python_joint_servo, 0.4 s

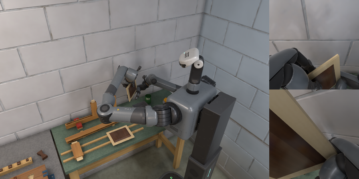R joints 21 33 -24 111 64 -64 62, 554 -27 185, -29 81 -51, 93 11 -35, 62, tips 17 8 123, 27 86 124, 6 86 125, -16 86 121. L joints 69 56 -51 107 -114 72 -95, 544 -9 317, -4 -48 -87, -98 -16 13, 6, tips 17 -34 124, 24 -57 126, 6 -55 123, -13 -52 120. Torso joints 720. Base. Camera -376 874 1180, 58 -58 -58, -71 -71 0
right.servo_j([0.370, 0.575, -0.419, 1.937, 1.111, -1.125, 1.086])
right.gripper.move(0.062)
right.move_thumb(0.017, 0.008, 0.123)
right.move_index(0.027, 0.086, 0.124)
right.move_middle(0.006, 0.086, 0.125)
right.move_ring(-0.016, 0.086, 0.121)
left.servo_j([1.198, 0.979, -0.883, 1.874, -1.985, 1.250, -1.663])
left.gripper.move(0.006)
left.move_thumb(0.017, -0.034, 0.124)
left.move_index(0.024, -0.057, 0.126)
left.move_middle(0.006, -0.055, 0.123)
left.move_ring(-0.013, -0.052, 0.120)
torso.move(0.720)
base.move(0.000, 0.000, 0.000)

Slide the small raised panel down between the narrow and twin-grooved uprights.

right.servo_j([0.372, 0.574, -0.420, 1.935, 1.114, -1.128, 1.085])
right.move_thumb(0.017, 0.007, 0.124)
left.servo_j([1.010, 1.077, -0.774, 1.869, -1.831, 1.070, -1.608])
left.gripper.move(0.000)
left.move_thumb(0.022, -0.076, 0.102)
left.move_index(0.022, -0.030, 0.112)
left.move_middle(0.006, -0.049, 0.121)
left.move_ring(-0.013, -0.048, 0.119)
